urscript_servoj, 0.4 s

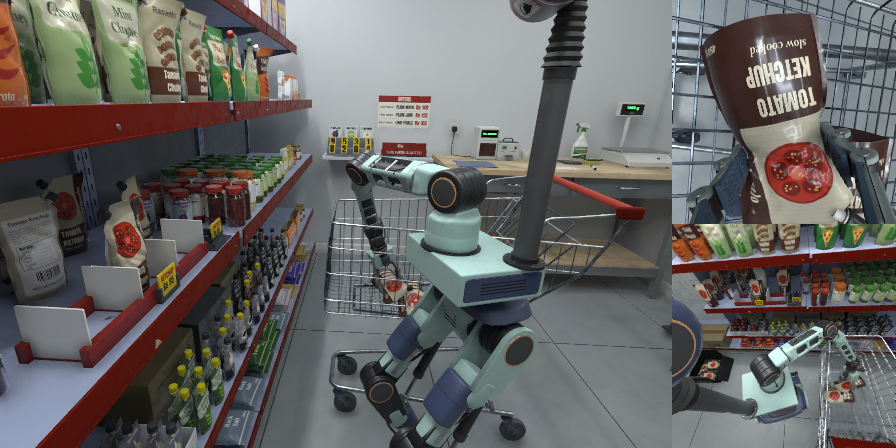R joints 67 86 -31 78 28 25 -13, -52 -533 564, -34 -3 -94, -94 -8 34, 76. Torso joints 333. Base. Camera 546 798 1317, -24 -92 -32, -97 25 2
servoj([1.1720, 1.4963, -0.5430, 1.3611, 0.4973, 0.4348, -0.2226])
rq_move(115)
set_torso([0.333])
set_base([0.000, 0.000, 0.0000])

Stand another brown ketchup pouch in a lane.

servoj([1.1734, 1.5070, -0.5426, 1.3525, 0.4987, 0.4385, -0.2173])
rq_move(141)
set_base([0.000, 0.000, 0.0001])
